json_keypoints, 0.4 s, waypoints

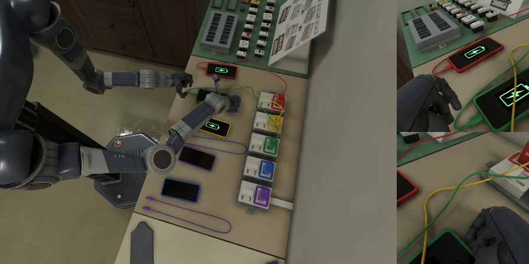R 636 99 2, -17 42 -89, 98 4 -17, 22, tips 19 22 105, 16 74 107, 6 44 74, -10 40 66, -22 39 59. L 474 161 49, 34 -24 -91, -55 -84 1, 19, tips 17 -23 107, 17 -71 109, 6 -44 74, -10 -40 66, -21 -39 59. Base. Camera 466 -387 920, 2 36 -93, 99 -15 -4
{"right": {"points": [656.8, 48.1, 108.9, 615.5, 97.8, 5.7, 656.4, 99.6, -1.5], "thumb": [18.9, 22.2, 105.3], "index": [16.4, 73.8, 107.5], "middle": [6.3, 43.7, 73.8], "ring": [-9.9, 40.1, 65.8], "little": [-21.6, 39.2, 59.1]}, "left": {"points": [433.0, 188.8, 157.9, 463.3, 144.2, 48.9, 484.6, 177.0, 48.5], "thumb": [16.7, -23.4, 106.8], "index": [16.5, -71.3, 108.7], "middle": [6.1, -43.7, 74.4], "ring": [-9.8, -40.0, 66.0], "little": [-21.4, -39.4, 59.4]}, "base": [0.0, 0.0, 0.000]}

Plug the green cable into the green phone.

{"right": {"points": [675.9, 37.3, 144.3, 634.3, 83.2, 40.1, 668.0, 87.8, 34.3], "thumb": [17.1, 26.2, 106.6], "index": [17.1, 65.1, 107.5], "middle": [6.4, 43.7, 73.9], "ring": [-9.9, 39.8, 65.7], "little": [-21.1, 39.2, 58.6]}, "left": {"points": [435.0, 167.9, 177.5, 442.1, 114.4, 68.7, 474.8, 132.7, 68.3], "thumb": [16.7, -24.4, 106.7], "index": [16.7, -69.5, 107.5], "middle": [6.2, -43.8, 74.7], "ring": [-9.8, -39.9, 66.5], "little": [-21.2, -39.4, 59.5]}, "base": [0.1, 0.0, -0.001]}
